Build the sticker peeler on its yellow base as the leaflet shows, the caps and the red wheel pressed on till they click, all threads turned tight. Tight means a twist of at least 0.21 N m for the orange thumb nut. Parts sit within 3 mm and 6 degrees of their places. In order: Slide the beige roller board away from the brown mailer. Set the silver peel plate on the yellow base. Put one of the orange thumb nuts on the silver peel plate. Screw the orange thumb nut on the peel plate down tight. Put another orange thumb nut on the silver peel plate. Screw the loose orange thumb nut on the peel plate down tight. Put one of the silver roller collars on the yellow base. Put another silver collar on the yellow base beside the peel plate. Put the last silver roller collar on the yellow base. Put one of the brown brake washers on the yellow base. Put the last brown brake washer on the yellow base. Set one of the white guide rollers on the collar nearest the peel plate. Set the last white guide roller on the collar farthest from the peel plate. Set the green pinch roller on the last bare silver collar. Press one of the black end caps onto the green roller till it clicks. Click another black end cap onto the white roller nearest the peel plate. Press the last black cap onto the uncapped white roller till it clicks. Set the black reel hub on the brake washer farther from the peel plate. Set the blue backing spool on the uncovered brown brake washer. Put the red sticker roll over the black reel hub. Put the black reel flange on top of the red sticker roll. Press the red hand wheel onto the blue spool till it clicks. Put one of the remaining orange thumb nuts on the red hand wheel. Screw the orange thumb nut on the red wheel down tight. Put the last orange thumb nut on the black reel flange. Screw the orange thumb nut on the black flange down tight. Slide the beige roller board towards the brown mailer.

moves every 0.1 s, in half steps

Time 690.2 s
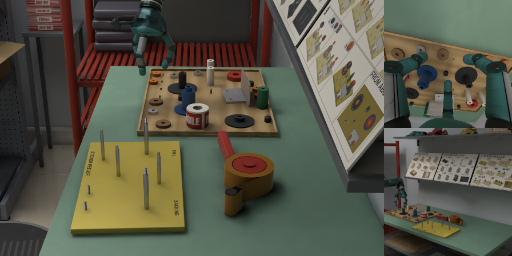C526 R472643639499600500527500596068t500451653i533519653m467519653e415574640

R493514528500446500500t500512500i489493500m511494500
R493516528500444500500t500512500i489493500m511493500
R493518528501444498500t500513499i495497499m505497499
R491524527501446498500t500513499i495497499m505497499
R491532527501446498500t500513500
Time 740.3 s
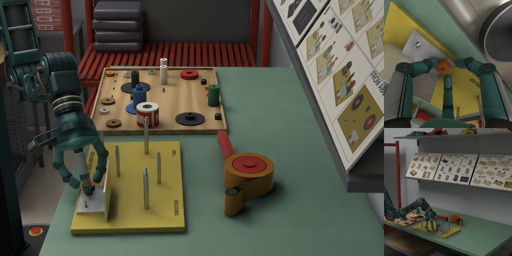C526 R445663515515599496474508596037t500470654i521512652m478513652e402635585

R468502520
R475500534t500508498
R484502533t500510497
R486502489t500511496
R484500441t500507497
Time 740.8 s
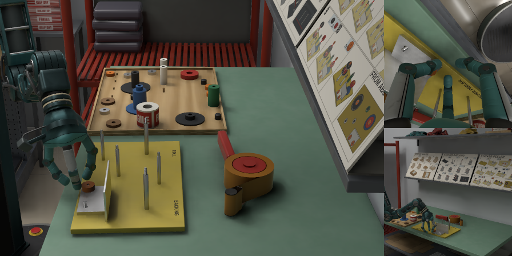C526 R439663516515599496474508596031t500478651i521512652m478513652e398637589

R493500445t500501500
R511502483t500497501
R526500506t500496502
R536496503
R542498490t500498501m496502502
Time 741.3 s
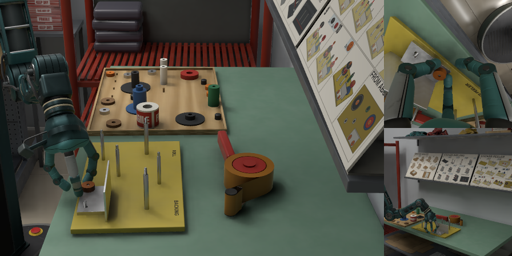C526 R441664513514599497474506596032t500476652i521512652m480511651e400635584

R539498477
R527502501
R515500533
R494500536m501499500
R477498515
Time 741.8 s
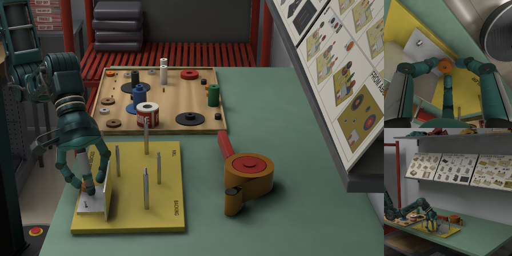C526 R446663515515599496474508596038t500470654i522512652m477513653e402635585

R467502509
R468502518t500506498
R476502532t500508497
R482500535t500509497
R483500492t500511496
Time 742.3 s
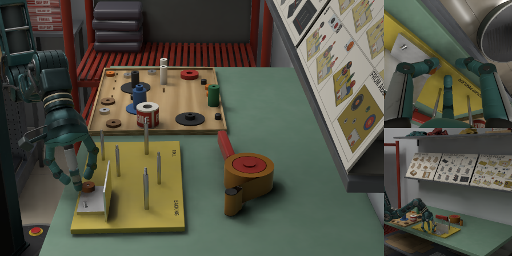C526 R440663519514599496475508596036t500472653i522512652m478513653e398637590

R484500441t500508497
R494500444t500501500
R511502483t500497501
R526500506t500496502
R537498505
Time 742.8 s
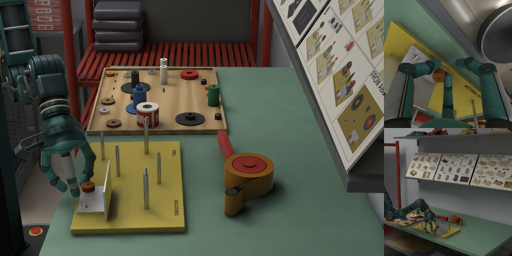C526 R440664512514599497474507596031t500476652i522512652m481511652e400635584

R542498490m497502501
R539498477
R527500501m501500499
R514500534
R492500535m501499499
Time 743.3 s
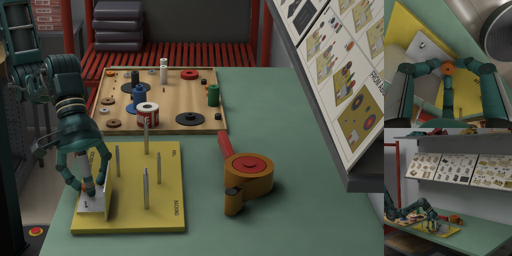C526 R447664513514599497474507596035t500475652i522513652m477513653e403634584

R476498514
R470500509
R469502519t500506498
R476502532t500508497
R482502535t500510497
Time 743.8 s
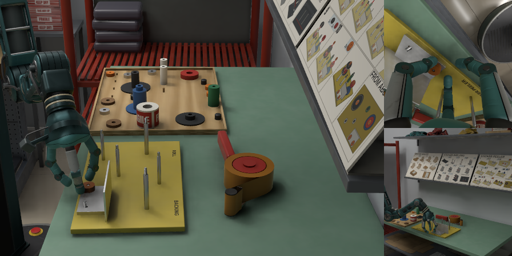C526 R440663518514599496475508596038t500469654i522513652m478513652e399636589

R485500490t500511497
R484498441t500508497
R493500442t500500501
R509502482t500497501
R525500507t500496501
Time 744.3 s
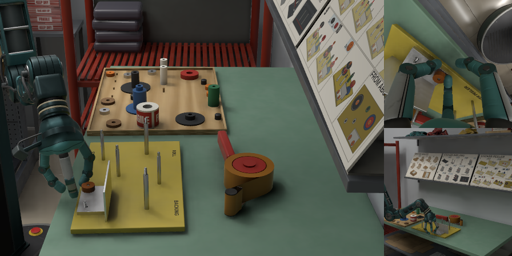C526 R439664511514599497474507596032t500477652i522513652m479512651e399635584

R536498506m500500501
R542498490
R538498479m498501501
R527500501m501500500
R515500533
